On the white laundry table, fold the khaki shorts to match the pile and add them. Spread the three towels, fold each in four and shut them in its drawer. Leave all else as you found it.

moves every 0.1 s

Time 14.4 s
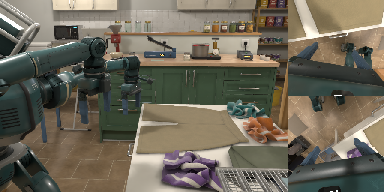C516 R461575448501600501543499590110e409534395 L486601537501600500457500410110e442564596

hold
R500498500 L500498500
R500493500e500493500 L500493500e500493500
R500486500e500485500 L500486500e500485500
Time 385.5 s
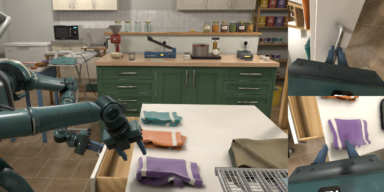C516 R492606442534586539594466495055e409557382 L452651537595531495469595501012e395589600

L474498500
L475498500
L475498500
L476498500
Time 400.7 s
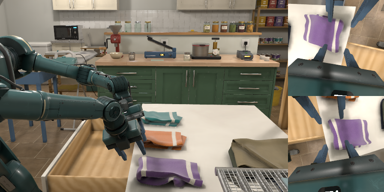C516 R492606443534586539594466495055e420539373 L493606463531589468406534505055e434562544

R494499507 L494500507 B506494500
R496501504 L496500505 B504495500
R498500503 L498500502
L499500501
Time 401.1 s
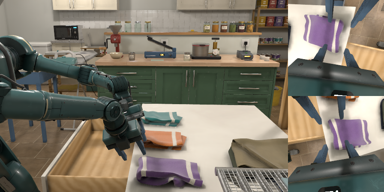C516 R492606442534586539594466495055e422538371 L493606463531589468406534505055e435562544

hold
hold
hold
R504505500500499505500 L503506500500499504500
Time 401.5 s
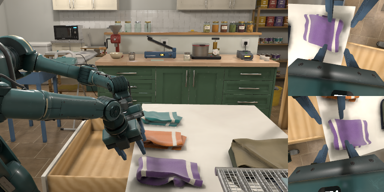C516 R492606443533586539594467495055e422538371 L493607464530590468406534505055e435562544

R508509500500499511497 L506511500500499509500
R509511500500499513500 L508513499500499511500
R508511499500499513500 L509512499500498510497
R508510500501498513500 L508512499501498510497
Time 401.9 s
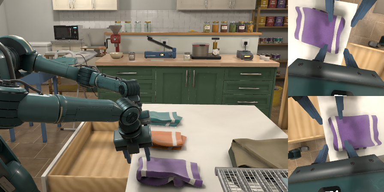C516 R496611442514591540599486497052e426543379 L496613463516594469402518503052e436563537

R508509500501498512500 L507511500501499510500
R505506500500499507500 L505507500500499506500
R502502500500500502497
R500500500500500500497
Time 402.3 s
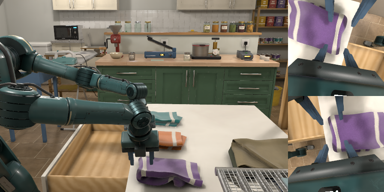C516 R498613442505591541600496498049e429547387 L498615463509595469401510502052e437562531

hold
L500500500
hold
hold
R500504500 L500505500
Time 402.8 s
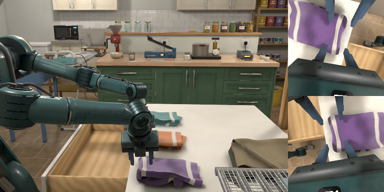C516 R498613443505591541600495498049e429547387 L498615463509595469401511502052e437562531

R501509500 L501509500
R501512500 L501511500
R501511500 L501511500
R500510500 L501511500
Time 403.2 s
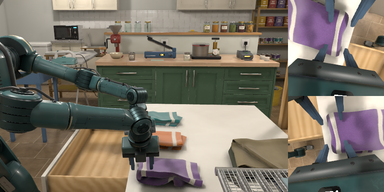C516 R498618442505591541600495498049e430550389 L498620463509595469401510502052e436564530

R500510500 L501510500
R501511500 L501510500
R501510500 L501510500
R500506500 L500506500
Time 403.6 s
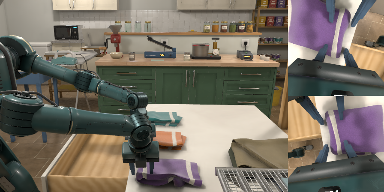C516 R498622442505591541600495498049e430552390 L498624463509595469401510502052e436566528

L500502500
hold
hold
R500500500500500500495 L500500500500500500495
hold
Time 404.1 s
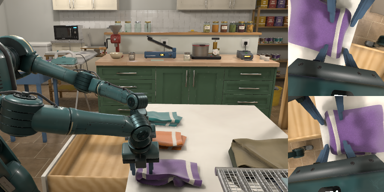C516 R498623442505591541600495498044e430552390 L498625463509595469401511502047e436566528

R501500500 L501500500
hold
hold
hold
R500501500500500500495 L500500500500500500494
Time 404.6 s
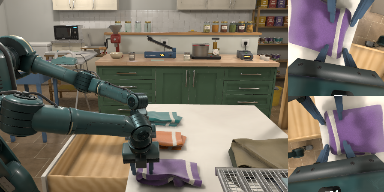C516 R498623442505591541600495498044e430553390 L499625463509595469401510502047e436566528

hold
hold
hold
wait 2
R501500500500500500494 L501500500500500500494
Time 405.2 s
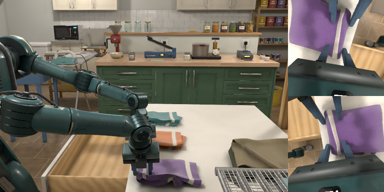C516 R498623442505591541600495498039e430553390 L499625463509595469401511502041e436566528

hold
hold
L500501500
R500500500500500500494 L500501500500500500494
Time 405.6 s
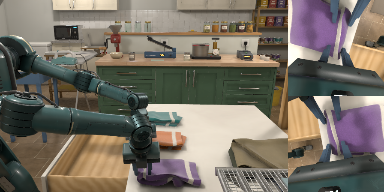C516 R499623442505591541600495498029e430553391 L499625463510595469401511502031e436566528

R501501500
hold
hold
R500500500500501500495 L501500500500500500494
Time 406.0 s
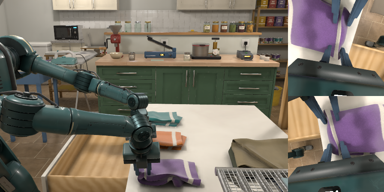C516 R499623443505591541600495498023e430553391 L499625463510595469401511502025e436566528

hold
hold
R501501500
R501501500500499500494 L500501500500500500494
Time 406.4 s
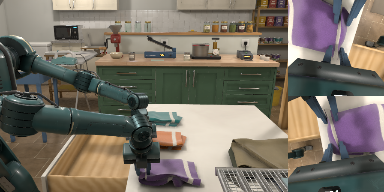C516 R499623443505591541600495498018e430553391 L499625463510595469401511502019e436566528

L501501500
hold
hold
R501501500500501500494 L500501500500500500494
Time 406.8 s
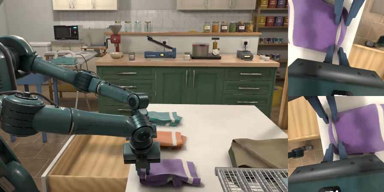C516 R499623443505591541600495498013e430553391 L499625463510595469401511502014e436566527

L501501500
hold
hold
R500500500499500500495 L500500500500500500495
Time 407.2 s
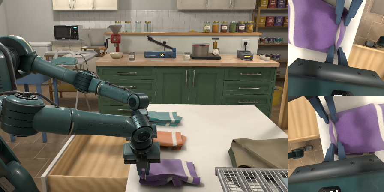C516 R499623443506591541600495498012e430553391 L500625463510594469401511502013e436566527

R501501500 L501501500
R501501500
hold
hold
R500501500500500500495 L500501500500500500495
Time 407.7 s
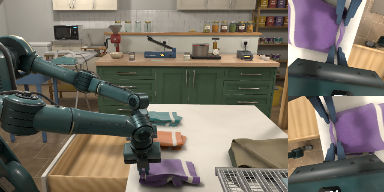C516 R499623443506591540600495498009e430553392 L500625463510594469401511502010e436566527

R501501500 L501501500
hold
hold
hold
hold
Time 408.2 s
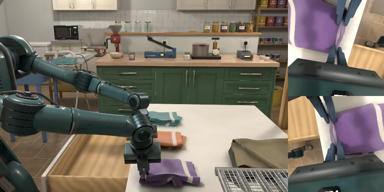C516 R500623443506591540600495498008e430553392 L500625463510594468401511502009e436566527

R501494500500500499500 L501493500
R502487500500500498500 L502485500
R503483499500500498500 L503480500
R503482499500500498500 L503480500
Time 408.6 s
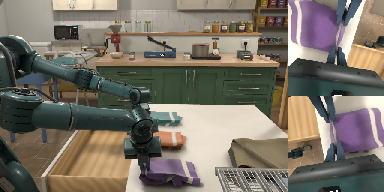C516 R500618442508591540600492498008e430550390 L501618463510594469401511502008e437564527

R504481500500500498500 L504479500
R504480500500500498500 L504479500
R505479499500500497500 L505477500500500499500
R506477499500500497500 L506476500500500498500e504486501
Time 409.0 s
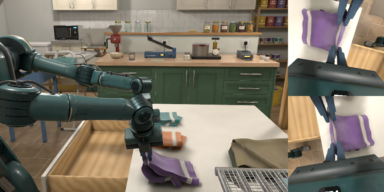C516 R502608442512591540599488498008e430546388 L503609463510594469401512502008e438559527

R507476500500500497500 L508475500500500496500e505484502
R508475500500500496500 L508475500500500496500
R508475499500500496500 L508474500500500497500
R508474499500500497500 L507473499500500496500
